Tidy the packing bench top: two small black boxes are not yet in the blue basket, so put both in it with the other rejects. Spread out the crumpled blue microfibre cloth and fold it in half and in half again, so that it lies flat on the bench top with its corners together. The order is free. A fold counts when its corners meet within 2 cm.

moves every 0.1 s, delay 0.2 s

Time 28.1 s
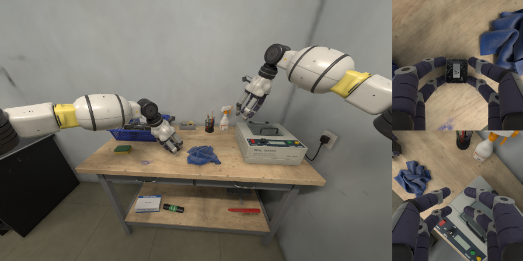C528 R577575443479595523574500568035t529470735i529530734m471530734r471470734e643534324 L462631432527592529573500431056t529539735i529458734m471456735r471538735e356542325

L501492500i500516496
L500479500m500513497
L499461501500499500500
L496448503500498500500
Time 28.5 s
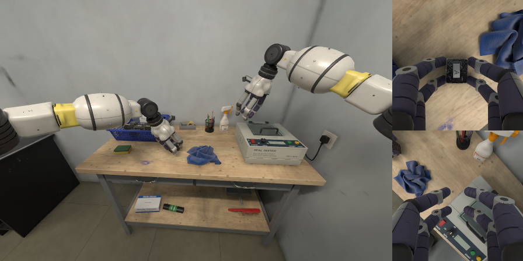C529 R577575443479595523574500568035t529470735i529530734m471530734r471470734e643534323 L462628432528592529573500431052t529537735i529460734m471459734r471536734e356541324

L490444508499494500500e507474496
L482445514498491501500e510473496
L477446518498488501500e512473496
L473449520499486502500
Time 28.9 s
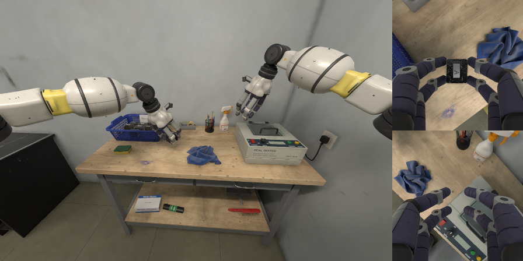C528 R577575443479595523574500568035t529470735i529530734m471530734r471470734e644534324 L458605435526592530578499437052t529537735i529460734m471459734r471536734e357531322

L468453523499485502500
L464460526499486502500
L458468530500485501500
L455475532501485501500
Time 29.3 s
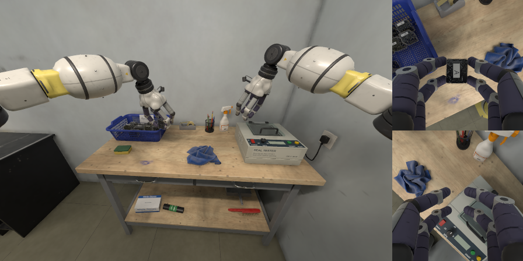C528 R577575443479595523574500568035t529470735i529530734m471530734r471470734e643534324 L444585445518593532589498454052t529537735i529460734m471459734r471536734e363523321

L452481534502485502500
L453488534502485502500
L454501534502484502500
L453514534503484502500e512507508
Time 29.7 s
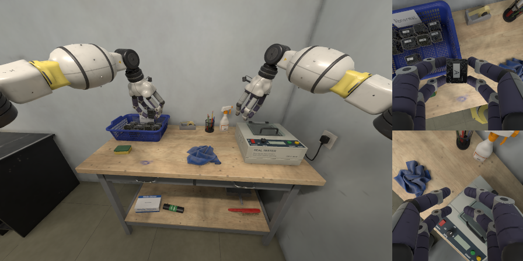C528 R577575443479595523574500568035t529470735i529530734m471530734r471470734e643534324 L424577459511593535596498474052t529537735i529460734m471459734r471536734e369522324

L458531531503485502500
L463541527504486502500
L474549524504489502500
L481554522503492502500
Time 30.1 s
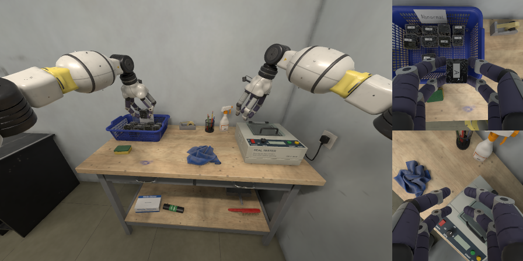C528 R577575443479595523574500568035t529470735i529530734m471530734r471470734e644534324 L408585471504593537600498493052t529537735i529460734m471459734r471536734e374526327

L492556519502495502500
L498555516
L500552511
L500546506
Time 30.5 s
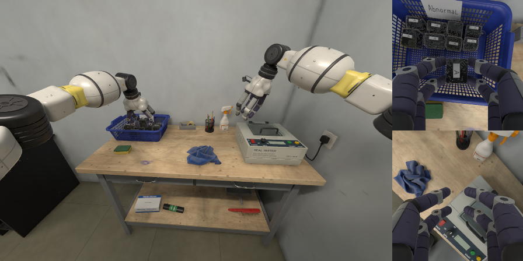C528 R577575443479595523574500568035t529470735i529530734m471530734r471470734e643534324 L401611480500592538600499503052t529537735i529460734m471459734r471536734e378542333

L500536501
L501528499
L501520500
L501517499
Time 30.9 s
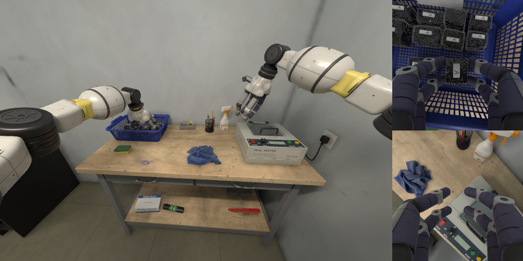C528 R577575443479595523574500568035t529470735i529530734m471530734r471470734e644534324 L401627482498592539600500503052t529537735i529460734m471459734r471536734e376549333

L500509500
hold
L500503500
hold
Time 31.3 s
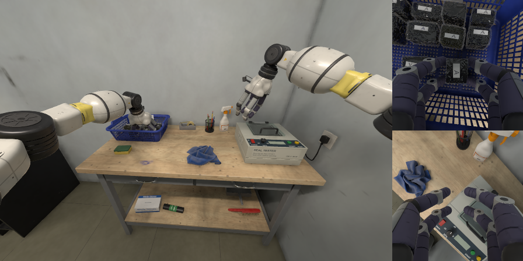C528 R577575443479595523574500568035t529470735i529530734m471530734r471470734e644534324 L401631482499592540600500503052t530537735i529460734m471459734r471536734e375551334

Lt500492498i500511497m500509498r500492498
L500502500t500497499i500504499m500503499r500497499
Lt500501500i500499500m500499500r500501500
L500501500t500503500i500497500m500497500r500503500
L500499500t500505500i500495500m500495500r500505500
L500491499t500514500i500488500m500488500r500514500
L500480497t500512500i500491500r500513500
L501464494t500507500i500496500m500497500r500509500e496478493
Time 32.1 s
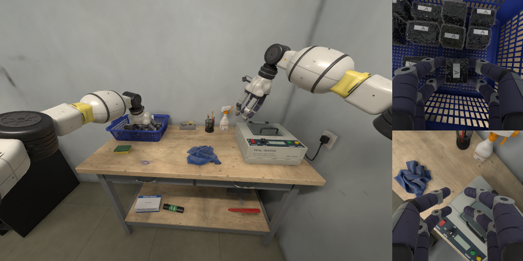C528 R577575443479595523574500568035t529470735i529530734m471530734r471470734e644534324 L401630481499592540600500503061t530542735i529455734m471454734r471540734e374550333

L501452490r500502500e495472492
L501445484t500499500e490467488
L502445479
L510448476498497499500
